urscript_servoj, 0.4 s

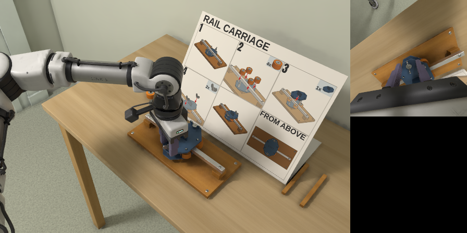R joints -62 104 84 110 -105 -90 -36, 699 43 67, 1 0 -100, 22 98 0, 38. Torso joints 504. Base. Camera 334 -392 748, 47 52 -71, 75 -66 0
servoj([-1.0824, 1.8236, 1.4668, 1.9199, -1.8351, -1.5752, -0.6283])
rq_move(167)
set_torso([0.504])
set_base([0.000, 0.000, 0.0000])

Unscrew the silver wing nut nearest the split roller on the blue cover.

servoj([-1.1021, 1.8339, 1.4367, 1.9655, -1.8564, -1.5859, -0.6580])
set_base([0.000, 0.000, -0.0002])
